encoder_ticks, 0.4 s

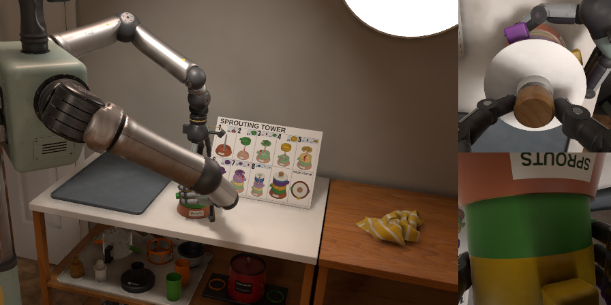R joints 60 17 -105 57 0 36 -33, 591 111 86, 6 94 -34, -100 7 0, 104, tips 0 -63 146, 23 57 147, 0 58 147, -23 58 147. L joints 108 14 -131 84 -56 20 -157, 594 123 197, 0 1 -100, -73 -68 -1, 29, tips 0 24 144, 23 -78 145, 0 -23 146, -23 -86 142. Torso joints 845. Base. Camera -217 -1292 937, 51 76 -39, 84 -53 6
2726,2239,852,2701,2045,2453,1674,104,0,-63,146,23,57,147,0,58,147,-23,58,147,3272,2212,563,3005,1412,2272,261,29,0,24,144,23,-78,145,0,-23,146,-23,-86,142,845,0,0,2048

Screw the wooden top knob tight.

2726,2239,852,2700,2045,2454,1675,89,0,-47,148,23,51,147,0,49,148,-23,48,148,3270,2213,566,3004,1408,2271,279,31,0,26,144,23,-78,145,0,-24,146,-23,-88,141,845,0,0,2048
